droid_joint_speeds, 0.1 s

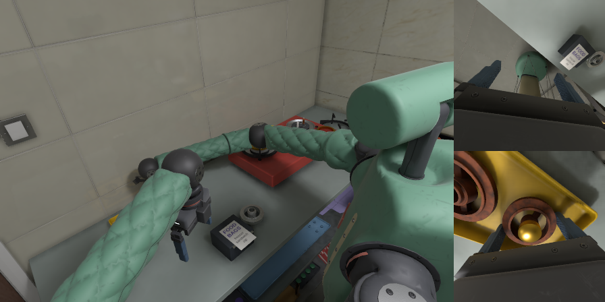R joints 72 33 -78 84 75 -90 31, 881 -150 17, -1 0 -100, 32 -95 0, 99. L joints 99 51 -78 138 108 -98 90, 486 147 318, 0 0 -100, 0 -100 0, 110. Torso joints 634. Base. Camera 193 521 863, 38 -75 -54, -91 -40 -7

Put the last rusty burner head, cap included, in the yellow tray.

[0.00, -0.01, 0.00, -0.02, 0.00, 0.00, -0.01, 0.00, 0.00, 0.00, 0.00, -0.01, 0.00, 0.00, -0.01, 0.00, -0.001, 0.000, 0.000, 0.00]
